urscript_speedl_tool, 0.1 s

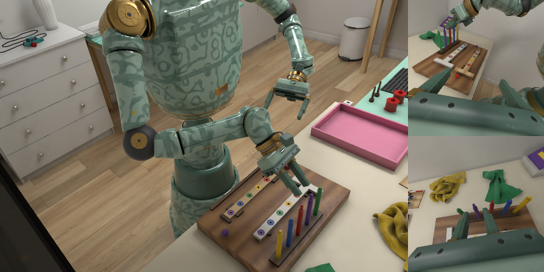R 192 642 569, 53 69 -49, -68 -1 -74, 31. L 210 641 909, -48 39 -79, -85 0 52, 110. Base. Camera 1588, -6 62 78, 100 9 0

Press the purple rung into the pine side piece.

speedl(in_tool([0.000, 0.003, 0.004, 0.00, 0.00, 0.00]), a=5) # right
rq_move(183) # right
speedl(in_tool([0.000, 0.000, 0.000, 0.00, 0.00, 0.00]), a=5) # left
rq_move(0) # left
set_base([0.000, 0.000, 0.00])
